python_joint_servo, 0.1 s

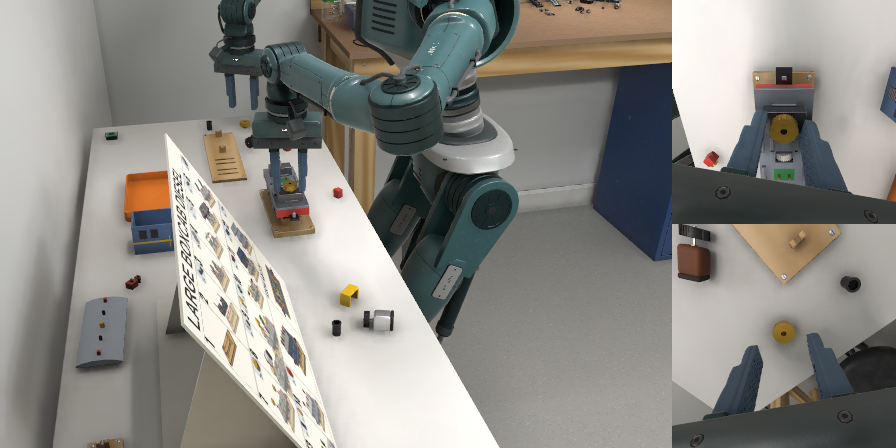R joints 96 68 -116 125 80 -72 -5, 351 -280 909, 0 0 -100, 89 -46 0, 42. L joints 72 58 -85 131 -104 89 -30, 328 199 936, -1 0 -100, 97 -23 -1, 31. Torso joints 436. Base. Camera 506 1295 1485, -20 -85 -49, -97 23 0
right.servo_j([1.672, 1.185, -2.029, 2.173, 1.390, -1.251, -0.080])
right.gripper.move(0.042)
left.servo_j([1.255, 1.006, -1.482, 2.288, -1.809, 1.548, -0.526])
left.gripper.move(0.031)
torso.move(0.436)
base.move(0.000, 0.000, 0.000)

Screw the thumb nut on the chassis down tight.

right.servo_j([1.671, 1.185, -2.030, 2.173, 1.389, -1.249, -0.080])
left.servo_j([1.244, 1.008, -1.472, 2.289, -1.813, 1.548, -0.022])
